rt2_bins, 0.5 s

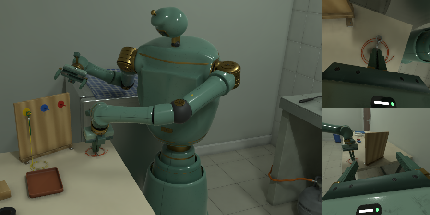R 302 -444 220, 91 40 -13, 42 -84 34, 110. L 463 -180 17, -25 -35 -91, -80 60 -1, 2. Camera 1513 614 703, -84 -40 -36, -45 89 4

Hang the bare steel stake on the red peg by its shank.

0 128 128 128 128 128 128 0 129 129 134 128 128 128 255
